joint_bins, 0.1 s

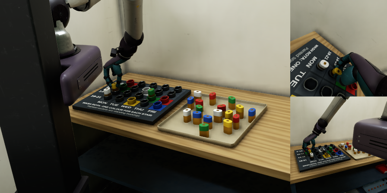R joints 27 77 27 76 22 30 -109, 598 25 64, 0 0 -100, 36 93 0, 15, tips 15 32 124, 23 62 125, 6 62 125, -10 43 56, -22 42 51. Torso joints 913. Camera -842 -457 629, 90 22 -39, 20 -98 -9

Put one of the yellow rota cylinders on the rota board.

128 129 128 127 128 128 128 1 128 128 128 128 128 128 128 128 128 128 128 128 128 128 128 128
